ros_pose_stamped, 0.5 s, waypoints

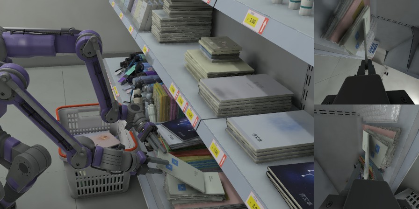R 561 362 190, 37 81 -45, -42 -29 -86, 34. L 508 454 187, 86 -42 -29, 42 28 86, 7. Camera 1156 -722 1040, -45 78 -43, 86 51 3
right_pose: {position: {x: 0.5612, y: 0.3625, z: 0.1903}, orientation: {x: -0.802, y: 0.290, z: -0.042, w: 0.521}}
right_gripper: {position: 0.0345}
left_pose: {position: {x: 0.5085, y: 0.4540, z: 0.1866}, orientation: {x: 0.568, y: 0.568, z: 0.196, w: 0.563}}
left_gripper: {position: 0.0067}

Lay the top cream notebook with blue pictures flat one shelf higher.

right_pose: {position: {x: 0.5622, y: 0.3641, z: 0.1902}, orientation: {x: -0.802, y: 0.290, z: -0.043, w: 0.521}}
right_gripper: {position: 0.0030}
left_pose: {position: {x: 0.5084, y: 0.4539, z: 0.1864}, orientation: {x: 0.567, y: 0.570, z: 0.193, w: 0.563}}
left_gripper: {position: 0.0000}
